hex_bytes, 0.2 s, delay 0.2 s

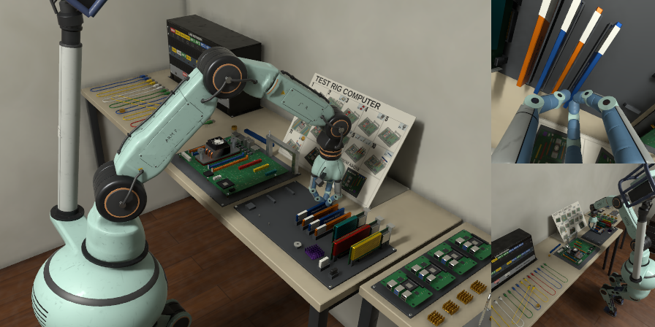R 236 853 1194, 0 100 0, -58 0 81, 2, tips 0 -13 146, 6 4 145, -5 4 146. Base. Camera 891, 0 52 85, 100 0 0

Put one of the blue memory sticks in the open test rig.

803852661800800800F0C800800800800800800800800800800800800
